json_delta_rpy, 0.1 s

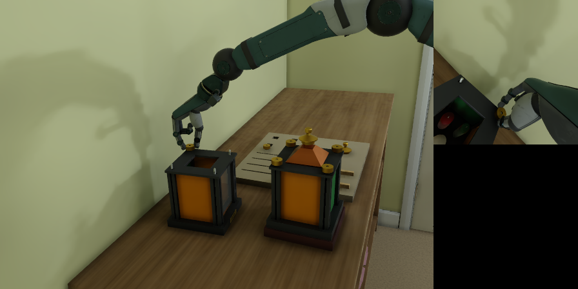R 640 -505 955, 0 0 -100, 74 -67 0, 5, tips 7 31 125, 24 59 126, 7 44 70. Base. Camera 910 433 1353, -32 -87 -38, -93 37 -6

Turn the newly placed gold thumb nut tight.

{"arm": {"grip": 0.00, "thumb": {"thumb_x": 0.9, "thumb_y": 1.4, "thumb_z": -1.0}, "index": {"index_x": -1.1, "index_y": -0.1, "index_z": 0.1}}}
